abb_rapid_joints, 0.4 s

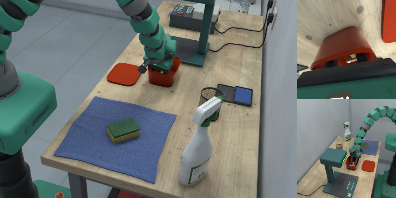R joints 53 16 3 24 35 7 -76, 448 -475 22, 39 -10 -91, 25 97 0, 41. Torso joints 404. Camera -662 -714 747, 77 20 -60, 29 -95 6
MoveAbsJ [52.9,16.1,3.4,24.2,35.1,7.0,-75.8], vmax, fine, tool0;
g_MoveTo 40.9;
Set_torso [404.3];

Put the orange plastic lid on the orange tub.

MoveAbsJ [55.9,13.4,-0.9,24.3,34.5,9.3,-69.3], vmax, fine, tool0;
